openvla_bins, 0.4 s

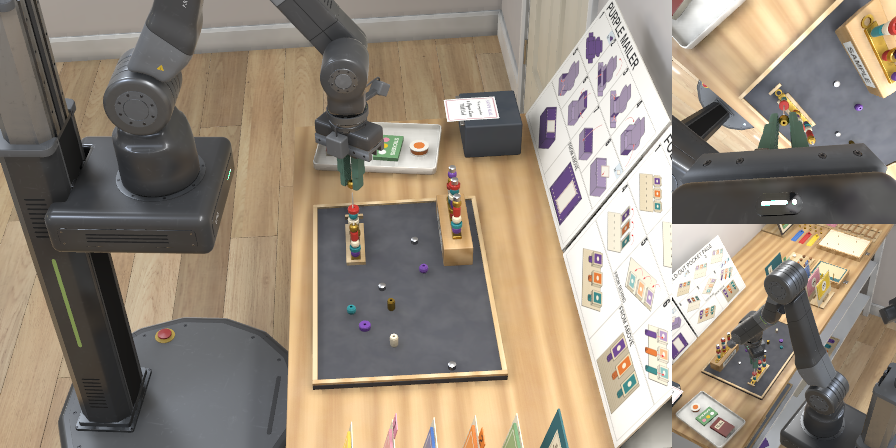R 28 -77 1849, 6 77 64, 81 33 -48, 15. Camera 1244, -6 -77 -64

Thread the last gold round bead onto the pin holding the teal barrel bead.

129 144 141 128 128 128 1
